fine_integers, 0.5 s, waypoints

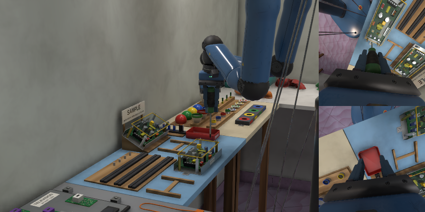R 424 -200 130, -16 15 -98, 8 99 14, 45. L 339 -2 214, 1 -1 -100, 94 35 1, 31. Base. Camera -392 1637 650, 49 -84 -24, -86 -50 -1
42358,-19960,13007,-1053,-29696,-2239,4538,33940,-246,21370,17838,25732,5,3055,0,0,0

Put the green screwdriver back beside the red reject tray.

42836,-13758,14500,-5573,-25097,-6131,4538,36921,1539,21384,10062,29673,6,0,1,7,0
